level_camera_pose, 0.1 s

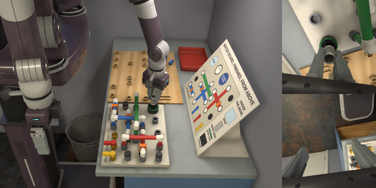R -232 581 522, 0 100 0, -1 0 100, 94. L 80 741 885, 0 100 1, -86 -1 52, 23. Base. Camera 828, 2 63 77, 100 -4 0
R442645381500600500499500600094 L520685471500600501414499552023 B500500500

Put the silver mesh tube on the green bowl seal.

L520685471500600501414499552000
